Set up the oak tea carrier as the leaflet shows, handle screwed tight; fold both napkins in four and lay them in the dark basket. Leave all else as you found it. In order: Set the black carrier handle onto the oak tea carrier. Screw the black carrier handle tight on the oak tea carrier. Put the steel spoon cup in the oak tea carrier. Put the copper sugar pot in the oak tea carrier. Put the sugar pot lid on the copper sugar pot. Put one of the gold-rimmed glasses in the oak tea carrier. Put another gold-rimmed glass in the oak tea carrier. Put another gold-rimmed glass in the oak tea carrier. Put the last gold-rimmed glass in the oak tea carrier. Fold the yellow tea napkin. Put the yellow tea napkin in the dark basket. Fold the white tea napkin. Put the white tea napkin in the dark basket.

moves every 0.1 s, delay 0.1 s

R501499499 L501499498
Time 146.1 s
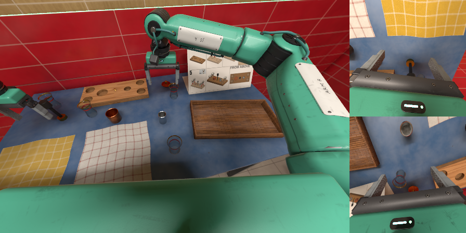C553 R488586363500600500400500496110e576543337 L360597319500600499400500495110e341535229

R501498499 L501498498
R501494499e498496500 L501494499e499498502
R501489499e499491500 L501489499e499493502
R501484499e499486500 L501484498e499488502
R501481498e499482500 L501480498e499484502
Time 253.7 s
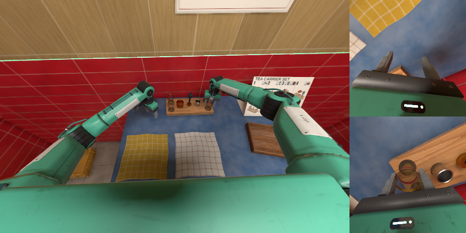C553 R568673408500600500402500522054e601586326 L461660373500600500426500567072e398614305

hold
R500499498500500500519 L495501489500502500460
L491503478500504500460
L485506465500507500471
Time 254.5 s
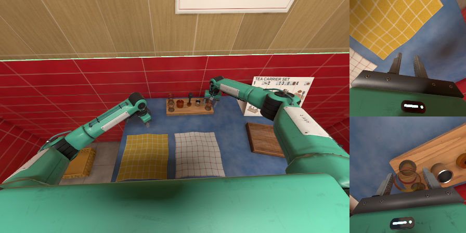C553 R568673408500600500402500522073e601586326 L451664349500600500439500579030e380617289

R499479496500501500500 L479509449500514500500
R495477483500504500500 L478509448499514500500
R489481467500507500500 L479509447499514500500
R485490454500509500500 L480509447500514500500
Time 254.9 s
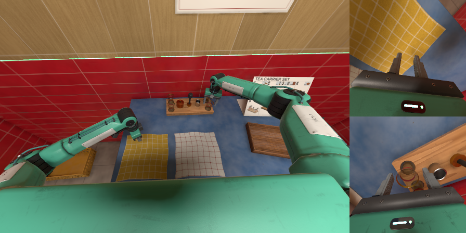C553 R566665401501600500404501527073e610581323 L442668327500600500457500590030e366614273

R482498448500511500500 L480509448500513500500
R481503445500512501500 L479509449500513501500
R481504445499513501500 L479510449499513501500
R481504445499514501500 L479509449499513500500
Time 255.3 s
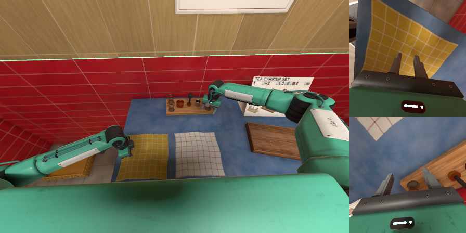C553 R558665379500600501410500543073e621581317 L433672305500600500476499597030e354606258

R480503445499514500500 L480509449500512500500
R479503445499514500500 L480509450500511500500
R477503446499515500500 L482509455500510500500
R476503448500515500500 L487511468500507500500
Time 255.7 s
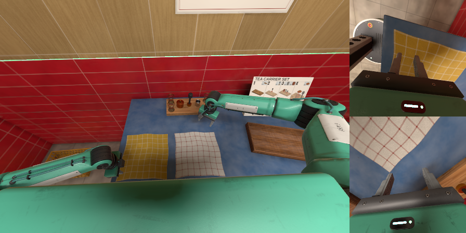C553 R549666357500600500421500562073e625583313 L425676285500600501492499600030e345595244

R475504449500515500500 L494512483499504500500
R473505450499515501500e493512501 L498509493
R471505451499515501500 L500503498
R470504451500515500500
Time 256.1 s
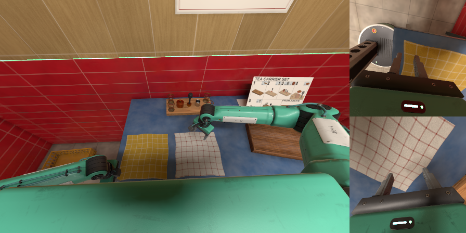C553 R537668335500600500437500578073e623588312 L423680280500600500496500600030e344593242

R469503451500515500500
R469503452500515500500
R469504452499515500500
R469505452499515500500
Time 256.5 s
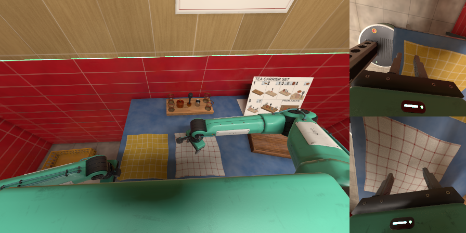C553 R524670315500600500456500590073e615599314 L423680280500600500496500600030e345593242

R469505453500514501500
R467504454500514501500
R464504455500514500500
R460505460500513500500
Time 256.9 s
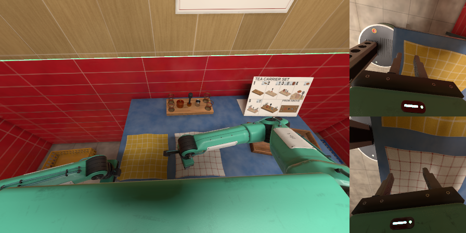C553 R509672296500600500476500597073e600613314 L423680280500600500496500600030e345593242

R457506466500512500500
R454506474500511500500
R455507481500510500500
R468510488500507500500
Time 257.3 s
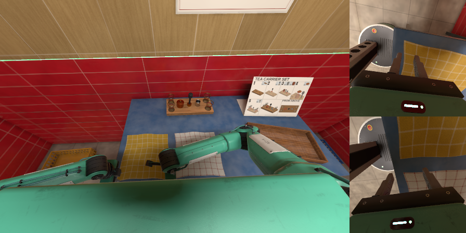C553 R490675284500600500492500600073e578625312 L423680280500600500496500600030e345593242

R483512493500504501500 L501499499
R494508497
hold
hold
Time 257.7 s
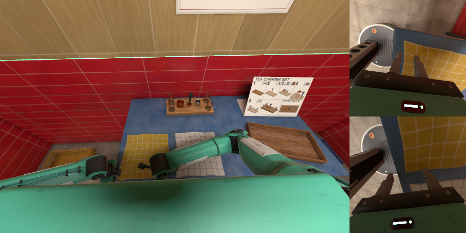C553 R485679283500600500496500600073e573627310 L423680280500600500496500600030e345593242

hold
hold
hold
R502499499 L502499499
R503500499 L503499499
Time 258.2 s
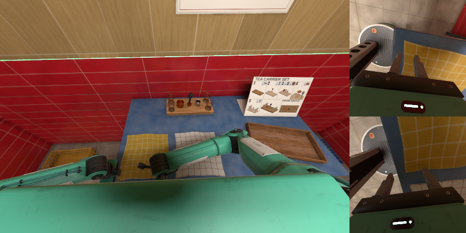C553 R485679283500600500496500600073e574627310 L423680280500600500496500600030e345593242

hold
hold
hold
R499508501500500500460 L499509499
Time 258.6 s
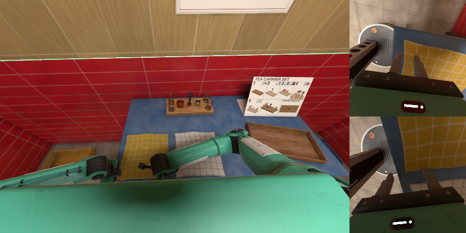C553 R485679283500600500496500600073e574627310 L424680280500600500496500600030e345594242

R497518502500500500460 L497518499501500500500
R497523501501499499463 L497522499
R498522501 L498521498500499500500
R499516500 L499516499
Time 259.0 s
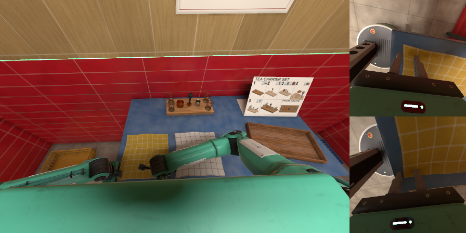C553 R484688284501600500495500600030e573629308 L422689280500600500495500600030e346597242

R501509500 L500509499
R501504500 L501504499
L501504499500500500500
hold
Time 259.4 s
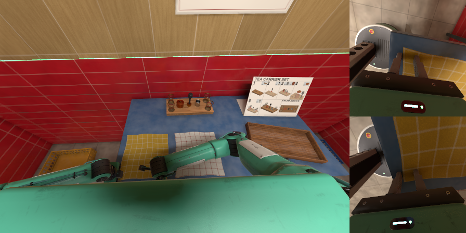C553 R484690284500600501495499600030e572630308 L422690281500600501495499600030e346598242

hold
R502502499 L501502499
L501501499
R501501500499500500500
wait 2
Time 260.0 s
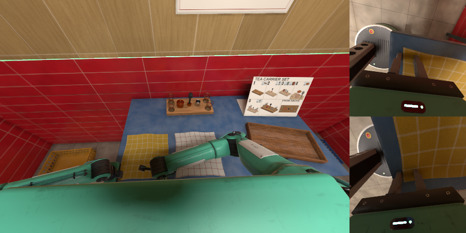C553 R484689284501600500495500600030e572630308 L422690281500600501495499600030e346597242

hold
R502502499500500500490 L501501499500500500470
R502502499500500500490
R502502499500500500490
R502502499499500500490
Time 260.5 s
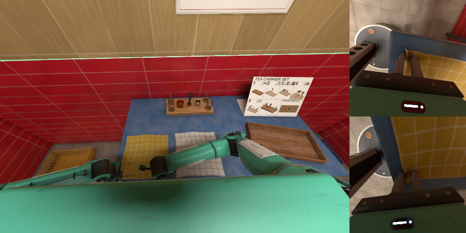C553 R484690284500600501495499600018e572630308 L422690281500600501495499600002e346598242

R502502499499500500494
R502502499500500500495
hold
hold
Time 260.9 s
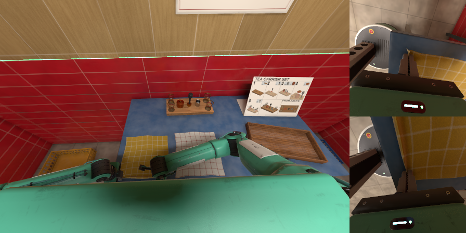C553 R484690284500600501495499600002e573630308 L422690281500600501495499600002e346598242

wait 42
R501497500 L501497500
R501488503 L500489502
R501477510 L500478509
R501469517 L500469516e496487510
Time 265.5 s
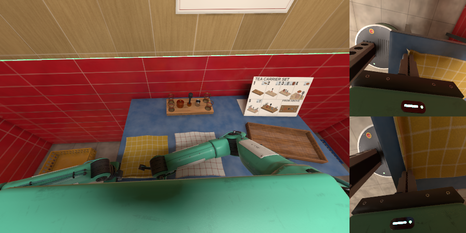C553 R484686285500600501495499600002e573628310 L422687281500600501495499600002e346595242

R500468525497500500500 L500468525497500500500
R499472533493500499500 L499472533493500500500
R499477538490500499500 L498477538490500500500
R499481539488500499500 L498481539488500500500
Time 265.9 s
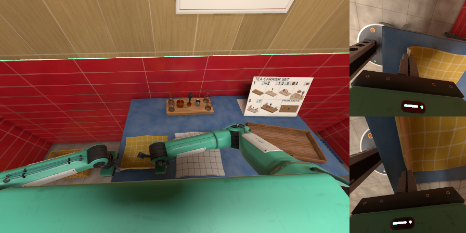C553 R483674297501600494495506600002e574620317 L421675294501600494495506600002e346594251

R499485540486500500500 L499485540486500500500
R499490542485500500500 L499490542485500500500
R499498543485501499500 L499497542485500499500
R499505543486500499500 L499505542486500499500
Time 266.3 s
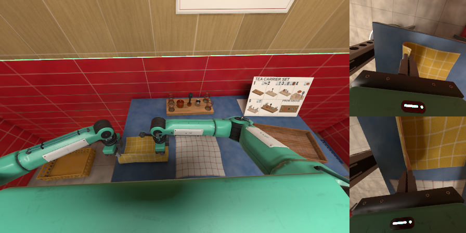C553 R482669315502596473495527596002e573615321 L420670312502596473495527596002e354601266

R499513540486500499500 L499513540486500500500
R499519538487500500500 L499519538486501500500
R499524535488500500500 L499523535487500500500
R500526533489500499500 L499526533489500500500
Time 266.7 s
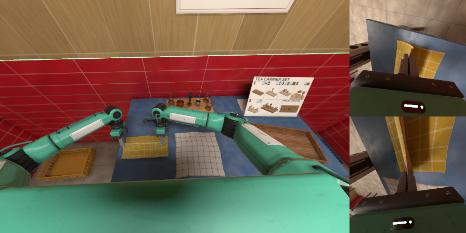C553 R481675332503588453496547588002e563613322 L420676329503588453496548588002e367609282

R500524528492500499500 L499524528492500501500
R500519520496500500500 L500519521
R501511511 L500512512500500501500
R501504504
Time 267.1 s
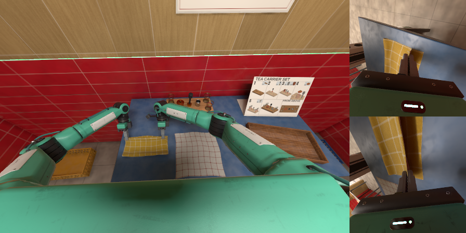C553 R481685343503582443496557582002e551613321 L419686339503583444496556582002e378613290

R501500500
hold
hold
R501500499
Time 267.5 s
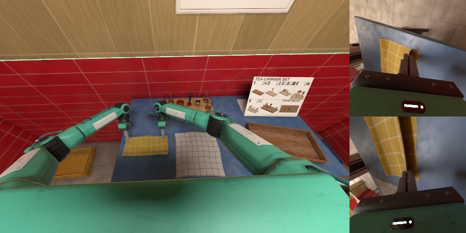C553 R481685344503583444496556582002e550612321 L419686340503583444496556583002e378613291

R501500499500500500528 L501499500500500500528
hold
hold
hold
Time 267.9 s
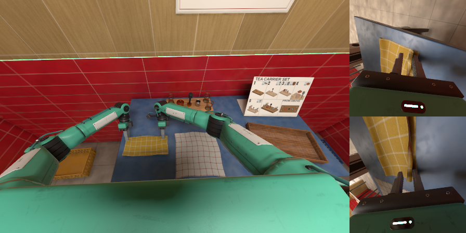C553 R481685344503582444496557582030e550612321 L419686340503583444496556583030e378613291

R501498503 L501498503
R500496510 L500497510
R500494518 L500494518
R500492524 L500492523
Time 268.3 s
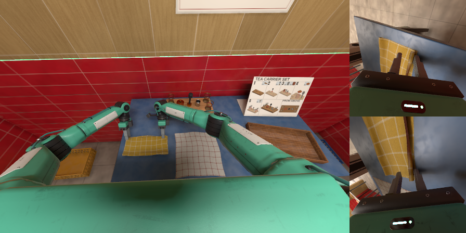C553 R481685347503582443496557582030e547610322 L419686344503583444496556583030e380612294

R500484523 L500484523
R500474516 L500474516e505485516
R498472506502503500500 L498467509503501500500e490476509
R493479494504508500500 L493468503509500501500e478477498
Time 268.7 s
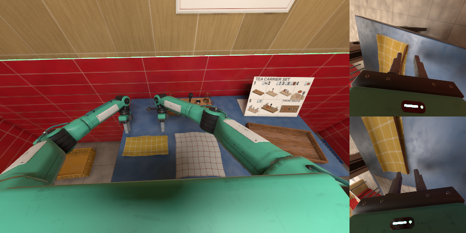C553 R480677356503582444497557582030e544605324 L418678352503583444496556583030e381606299

R489488488505513500500 L488472501514500501500
R487495487506515500500 L486477502517500500500
R487500488506516499500e514512495 L485480503517500500500
R488501489506517499500 L486482503517500501500
